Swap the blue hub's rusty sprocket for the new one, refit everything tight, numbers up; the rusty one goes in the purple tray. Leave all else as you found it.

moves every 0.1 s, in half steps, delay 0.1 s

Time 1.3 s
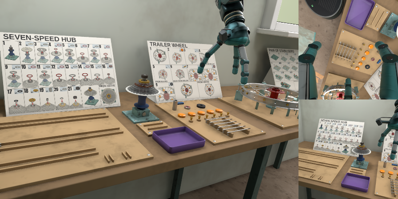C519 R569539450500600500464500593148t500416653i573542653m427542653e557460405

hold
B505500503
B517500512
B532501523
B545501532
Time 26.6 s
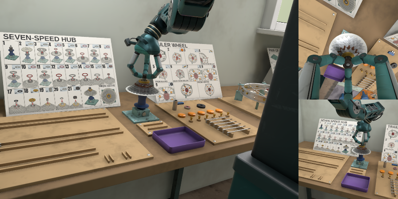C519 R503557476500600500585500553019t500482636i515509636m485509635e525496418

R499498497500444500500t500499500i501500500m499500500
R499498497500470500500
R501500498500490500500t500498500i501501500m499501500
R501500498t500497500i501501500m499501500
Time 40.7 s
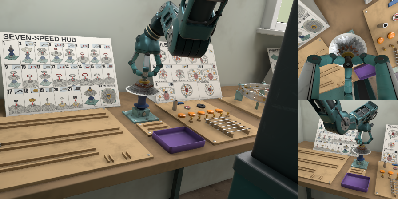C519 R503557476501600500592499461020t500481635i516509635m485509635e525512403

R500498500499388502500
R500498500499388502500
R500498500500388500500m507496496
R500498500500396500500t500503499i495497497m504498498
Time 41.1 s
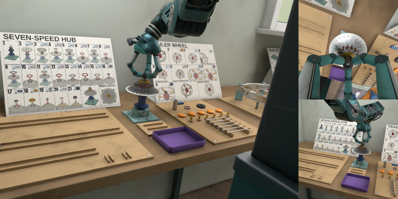C519 R503557476500600500591500542019t500482635i516509635m485509634e525500415

R498498499500416500500t500501500i499500500m501500500
R498498499500440500500t500499500i501500500m499500500
R501498498500492500500t500498500i501501500m499501500
R501500498500542500500t500497499i502501499m498501499
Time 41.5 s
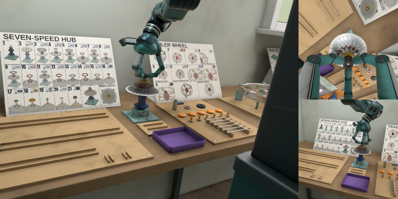C519 R503556476500600500556500583022t500481635i517510636m483510635e521484426

R501502498500578500500
R500500500500600500500
R501500498500610500500t500499501m499501501
R501500498500612500500i501501501m498501501
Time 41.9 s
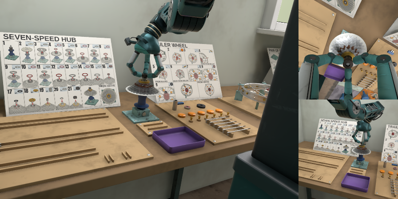C519 R503556476501600500594499535026t500478634i518511635m482510634e525497418

R499500497500612500500t500499501m498501501
R498500499502612501500t500501501i500500501m500500501
R498502499502612501500t500505501i497498501m503498501
R499502497502610501500
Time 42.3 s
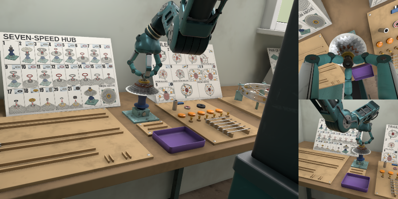C519 R503556476500600500589499454027t500478636i519511636m481511636e526510405

R498500499500600500500t500504500i496498500m504498500
R500500500500582500500t500500499i499499499m501499499
R500500500501526498500t500503497i495497496m505497496
R500500500501464498500t500506495i492495493m508495493
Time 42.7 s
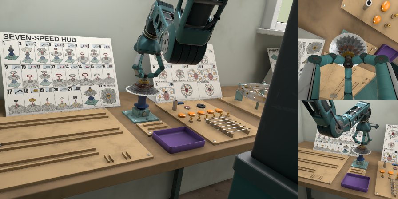C519 R503556476500600500542500409022t500481637i516509636m484509636e523515397

R501500498500420500500i492496494m507496495
R502498501500398500500t500504498i495497497m504497498
R502498501499388502500t500504498i494496496m505497497
R500498500499386502500t500505497m506496496
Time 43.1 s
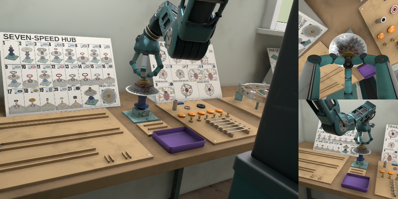C519 R503557475501600500586499449019t500482635i516509635m485509635e525513401

R500498500499386502500i492495495m507496496
R502498501499388502500i492495495
R500498500497388501500
R500498500498390499500i494496496m506497497
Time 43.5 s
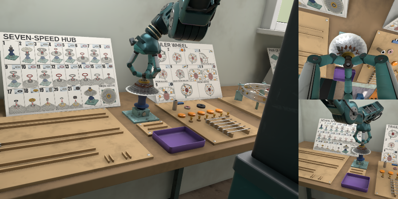C519 R503557476500600501595499530019t500482635i515509635m485509635e526502413

R500498500497404501500t500502499i497498499m502499499
R500498500497422501500t500499500i501500500m499500500
R498498499500446500500t500499500
R498498499500474500500t500498500i501501500m499501500
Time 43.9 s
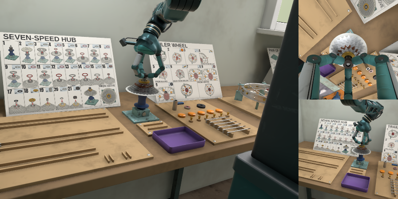C519 R503556476500600500557500582021t500481635i516509636m484509635e522484426

Rt500498500i502501500m498501500
Rt500498500
R500500500500500500500
R500500500t500499500i501501500m499501500
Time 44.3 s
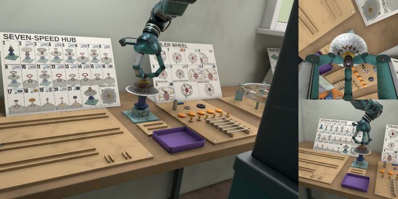C519 R503556475500600500551500586025t500479635i518510636m482510635e520480428

Rt500499500
Rt500498501i502501501m498501501
hold
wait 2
R499500497
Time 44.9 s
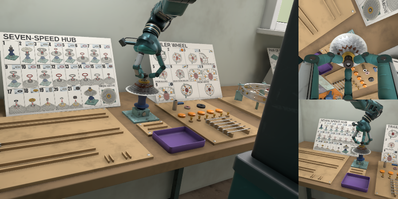C519 R503556475500600500551500586030t500477636i520512636m480511636e520480428

hold
hold
hold
R500498500500516500500
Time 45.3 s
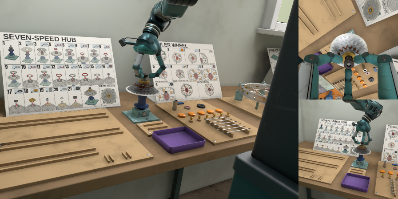C519 R503556475500600500551500586030t500476636i520512636m480512636e521481427

R501498503500536500500
R502500501500568500500
R502500501500596500500
R501500498500610500500
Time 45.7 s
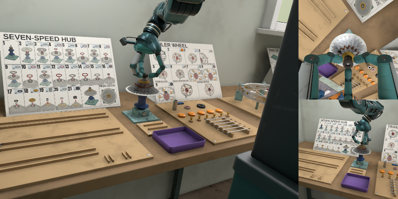C519 R503556476500600500573500568030t500476636i520512636m480512636e523490423

R499500497502612501500
R499500497502612501500
R499500497500612500500
R498500499500612500500
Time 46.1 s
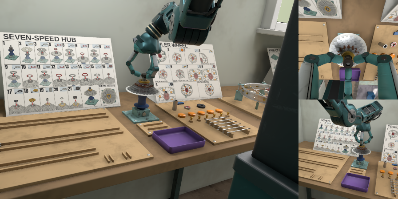C519 R503556475500600500600500503030t500476636i520512636m480512636e526506409

R498502499500608500500t500503500i498499500m502499500
R498500499502588501500t500506500i496498500m504498500
R500500500503568499500i496498500
R500500500501558498500t500504500i496498500m504498500
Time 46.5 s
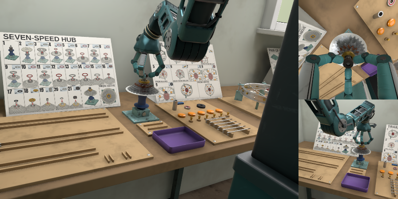C519 R503556476500600500567500426026t500479636i519511636m482511636e524514399

R501502498500548500500t500500498i498499498m502499498
R499500497500512500500t500503497i494497496m505497496
R499500497500470500500t500506495i491495493m509495493
R500500500498434499500m507496495
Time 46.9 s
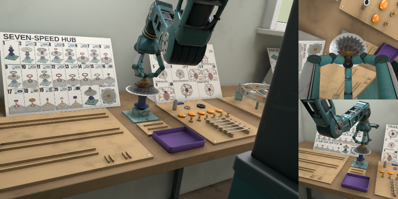C519 R503556475500600500540500409021t500481636i516509636m484509636e522515397

R500500500500412500500t500507496i491495494m508495495
R500498500500402500500t500507497m508495496
R500498500500400500500
R500500500500402500500
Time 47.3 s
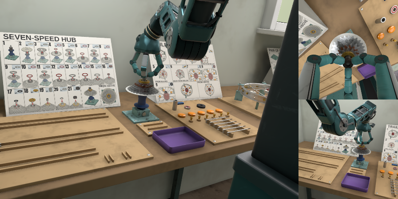C519 R503556475501600500586499449019t500481635i516509635m485509635e525512402

R498500499500402500500
R498500499499402502500
R498500499499406502500t500505497i493496496m506496496
R499500497500422500500t500502499i497498499m502499499
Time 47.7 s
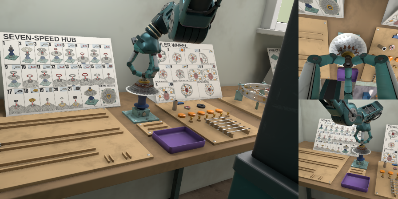C519 R503556476500600500598500519019t500482636i516509635m485509635e526502413

R499500497500446500500t500499500i501500500m499500500
R499498497500486500500t500498500
R499496497501524498500t500498500i501501500m498501500
R500496500501562498500t500497500i502501500m498501500
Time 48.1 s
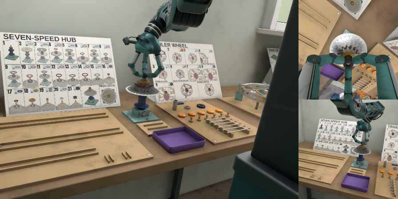C519 R503556475500600500584500555022t500481636i517510636m484509636e524495419

R502498501500586500500t500497500i502501499m498501500
R500500500500596500500
R500500500500600500500m498501500
R498500499502600501500i501500500
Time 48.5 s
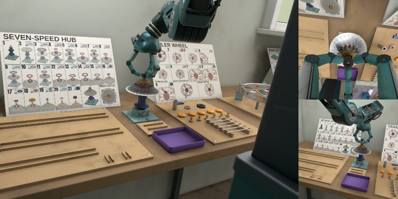C519 R503556475501600499600499502028t500477636i519511636m482511636e526505411

R500500500502598501500t500503501i499499501m502499501
R499500497500598500500t500505501i497498501m503498501
R498500499501594498500m504498501
R498500499501580498500t500499500i496498500m503498500
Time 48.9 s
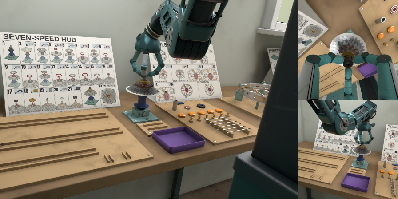C519 R503555475500600499575500434025t500479637i519511636m482510636e525513400

R500502500500560500500t500501498i498499498m502499498
R500500500502518501500t500504496i494497495m505497495
R500500500500474500500t500507496i492496494m508496494
R500500500500438500500t500504498i495497497m506497497
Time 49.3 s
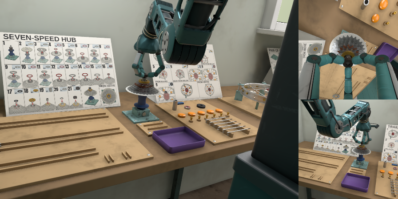C519 R503556475500600500542500409021t500481636i516509635m484509636e522515397

R500498500500416500500t500505498
R500498500500408500500i494496496m507496496
R500500500500408500500t500506496i492496495m508496495
R500500500500408500500t500507496i491495495m509495494
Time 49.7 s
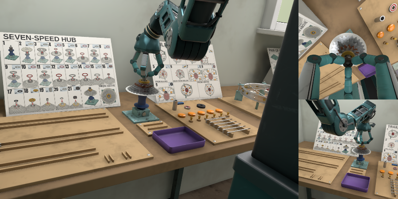C519 R503556475501600500584499445019t500481636i516509635m485509635e525512402

R500500500500408500500
R500500500499408502500
R498500499497412501500
R498500499498428499500
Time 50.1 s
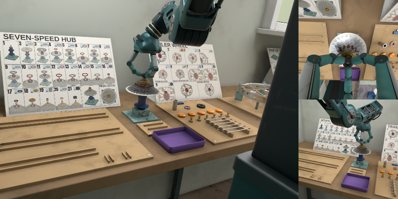C519 R503556475500600500599500511019t500481635i516509635m485509635e526504412

R498498499500448500500
R498494499500472500500
R498488499500490500500
R498482499
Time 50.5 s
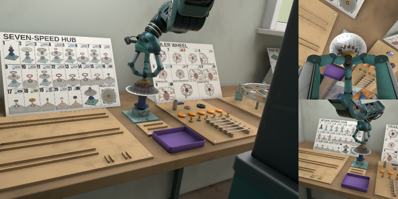C519 R503555476500600500587500549019t500482636i516509635m485509635e525496418

R498476499
R498474499t500506497i493496495m507496495
R500478500t500504498i495497497m506497497
R502486501
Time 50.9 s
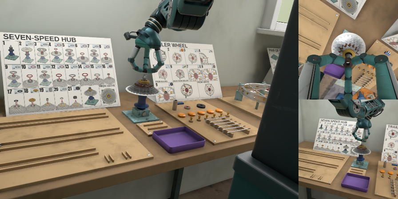C519 R503551475500600500587500550019t500482636i515509635m485509636e524496418

hold
Rm506497496
hold
R498500499
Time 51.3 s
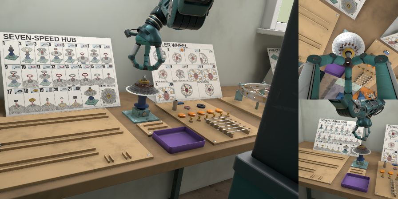C519 R503549475500600500587500550019t500481636i515509636m485509636e524496419

R498500495500504500500
R499500486500510500500
R498500470500520500500
R498504453500526500500
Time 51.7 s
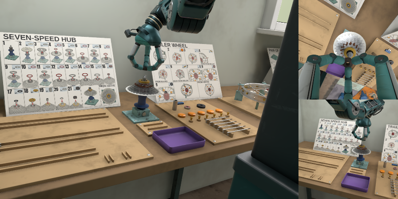C519 R503549473500600500589500545019t500481636i515509636m485509636e525498417

R494512434500532500500
R493520419500534500500t500505497i494497496
R491536409500526500500t500506496i493496495m507496495
R492548408500514500500t500507496i492496495m508496494
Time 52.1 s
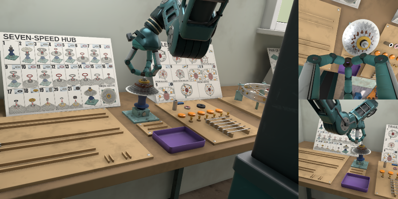C519 R502552458500600500597500523019t500481636i515509636m485509636e525512402

R493560410498502499500t500506497i493496496m507496495
R492568417498494499500t500505498i495497497m506497497
R494576422499484502500
R495578425499478502500t500505497m506497496
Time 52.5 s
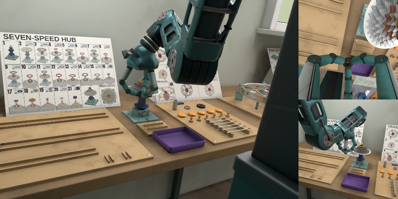C519 R500566439501600500597499523019t500481636i515509636m485509636e526523382

R495578427500474500500
R494576431500474500500
R495568441500478500500
R498558453500484500500
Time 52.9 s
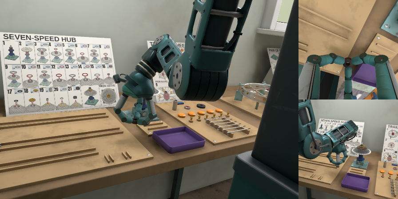C519 R499583424500600500591500541019t500481636i515509636m485509636e528527368

R497546471500490500500
R499536486
R499528493500498500500
R500522496t500504498i496498497m504498497
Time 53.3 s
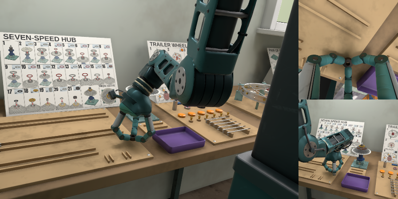C519 R499592418500600500589500546019t500481636i515509636m485509636e528528363

R501512498t500501499i499499499m502499499
R500504500t500499500i501500500m499500500
Rt500499500i501501500m499501500
Rt500498500i502501500m498501500
Rt500498500i502501500m498501500
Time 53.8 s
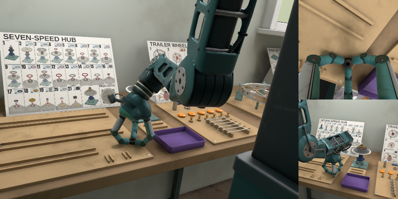C519 R498594418500600500588500547022t500480636i517510636m484509636e528528362

Rt500496500i503502500m497502500
Ri502501500
Rt500497500
hold
Rt500500501
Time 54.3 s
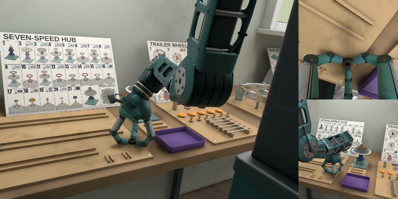C519 R498594418500600500588500547030t500475636i519511636m481511636e528528362

Rt500501500m499500500
Rt500501500
Rt500501500
hold
R500498500
R500488500
R502474501
R502456510500508500500i501501501
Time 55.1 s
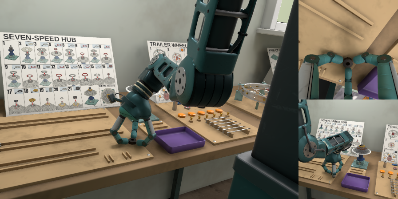C519 R498593418500600500588500547029t500477636i519511636m480512636e528528362

R500444521500516500500t500497501i503502501m497502501
R501446532500526500500t500491501i508505501m492504501
R503452542500532500500t500491502i508505502m492505502
R504454548500536500500
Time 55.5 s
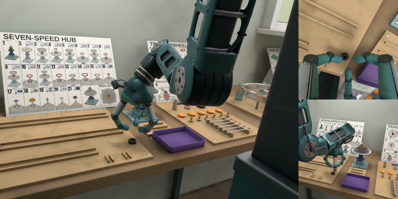C519 R499583422500600500593500536037t500473637i523513637m477513637e528528364

R503456545500536500500
R503456545500536500500t500499500
R504456543500536500500
R503454545500536500500
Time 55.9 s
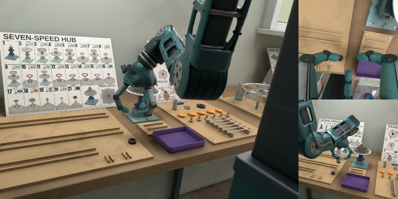C519 R500573432500600500599500510049t500467638i528516638m472516638e528527370

R503456545500536500500
R503456545500536500500
R503456545500536500500
R503458545500534500500
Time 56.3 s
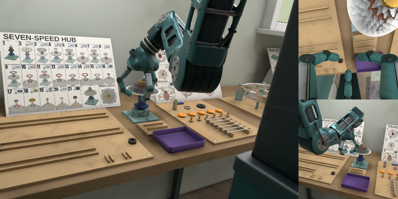C519 R500563442500600499599500483049t500467638i528516638m472516638e527525377

R503460545503534499500
R503464545503536499500
R502466544500536500500
R503468542500534500500
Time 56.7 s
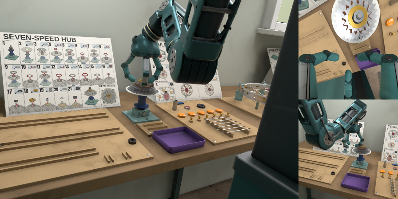C519 R501555452500600500591500458049t500467638i528516638m472516638e526522384

R503470545500534500500
R503474545500536500500
R503480545501536498500
R504488543503536499500
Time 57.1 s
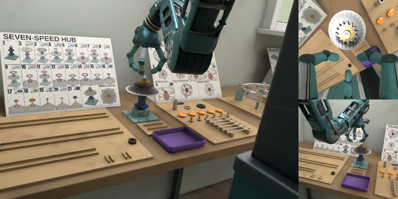C519 R502548461500600499576500435049t500467638i528516638m472516638e525519391

R503494545503536499500
R502502544500534500500
R502510539500534500500
R502526530503530499500
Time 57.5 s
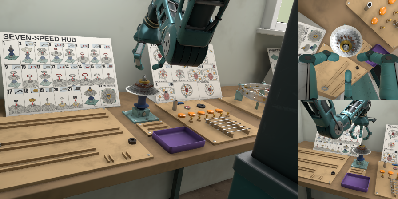C519 R502547471500600499556499417049t500467638i528516638m472516638e523515397

R503542520503526499500
R502550508500520500500
R500548500500512500500
R499538497503506499500
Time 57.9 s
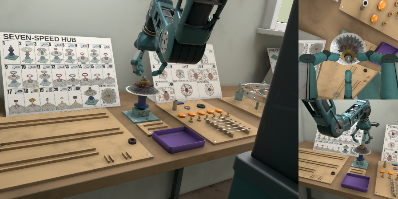C519 R503553475500600499540499408049t500467638i528516638m472516638e522515397

R500526500
R500512500500500500500
hold
hold
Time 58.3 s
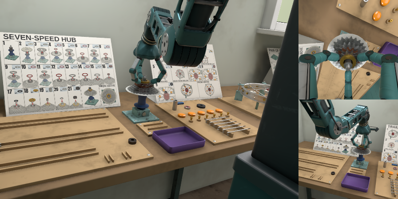C519 R503561475500600500536500407049t500467638i528516638m472516638e522516396

Rt500503498i498499498m502499498
R500500500t500509498i493496498m507496498
Rt500511499i490494499m510494499
Ri495497500m504497500
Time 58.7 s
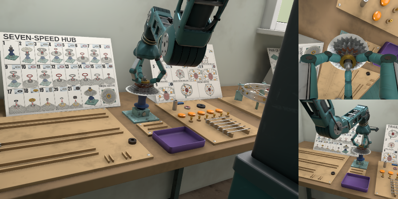C519 R503561475500600500536500407039t500473636i525514637m476514636e522516396

Rt500501500i500500499m504498500
Rt500504497i494497496m505497497
hold
Ri495497498
R501500498500496500500m504498498
R500500500500478500500
